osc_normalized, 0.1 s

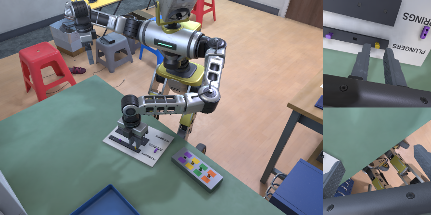R 326 -271 257, 0 0 -100, -68 -74 0, 110. L 523 88 54, 0 0 -100, 3 100 0, 22. Base. Camera 1056 518 879, -64 -36 -68, -49 87 -1

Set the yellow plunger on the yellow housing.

[0.000, 0.000, 0.000, 0.000, 0.000, 0.000, -1.00, 0.000, -0.001, -0.039, 0.000, 0.000, 0.000, 0.60, 0.000, 0.000, 0.000]
